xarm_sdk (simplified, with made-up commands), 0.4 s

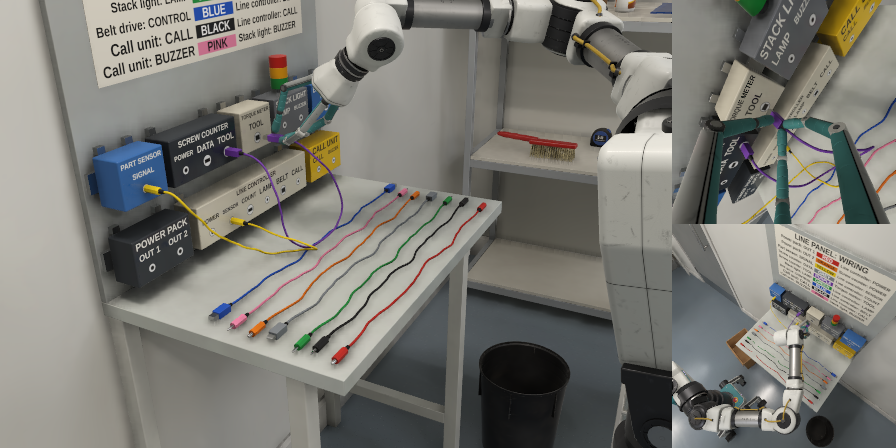R 769 -203 206, 71 7 -70, -70 -7 -71, 13, tips 0 -24 199, 7 1 197, -7 1 197. Base. Camera -56 759 584, 54 -73 -41, -81 -58 -4
arm.set_servo_cartesian([769.0, -202.9, 206.3, -134.5, 0.0, -84.5])
arm.set_gripper_position(64)
arm.move_thumb(0.0, -24.2, 199.4)
arm.move_index(7.4, 0.8, 196.6)
arm.move_middle(-7.3, 0.9, 196.9)
base.move(0.0, 0.0, 0.0)

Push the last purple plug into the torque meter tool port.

arm.set_servo_cartesian([773.1, -202.9, 204.0, -134.2, -0.2, -84.2])
arm.set_gripper_position(48)
arm.move_thumb(0.0, -24.3, 199.4)
arm.move_index(-4.4, -0.2, 192.6)
arm.move_middle(4.6, -0.1, 192.9)
base.move(0.1, 0.0, 0.0)
